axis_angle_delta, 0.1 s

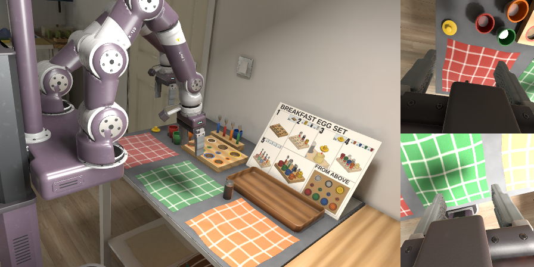R 358 -212 992, 15 -2 -99, -8 -100 0, 74. L 549 221 987, 0 0 -100, 0 -100 0, 94. Base. Camera -278 -916 1474, 63 66 -42, 76 -64 11

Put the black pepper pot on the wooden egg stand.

right position: 2.7 -2.9 -2.1; rotation: -0.16 -0.91 -0.38 6.5; gripper: 6.8
left position: 0.0 0.0 0.0
